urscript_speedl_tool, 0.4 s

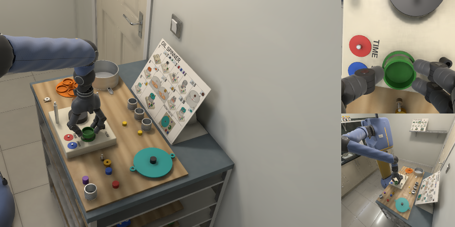R -219 1047 1066, 0 100 -1, 82 0 58, 41, tips 0 -32 176, 15 31 178, -15 31 178. Base. Camera 1141, 7 65 75, 99 -11 0

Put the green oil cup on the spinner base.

speedl(in_tool([0.001, -0.001, 0.032, 0.00, 0.00, 0.00]), a=5)
rq_move(211)
set_thumb([0.000, 0.000, 0.000])
set_index([0.000, 0.000, 0.000])
set_middle([0.000, 0.000, 0.000])
set_base([0.000, 0.000, 0.000])
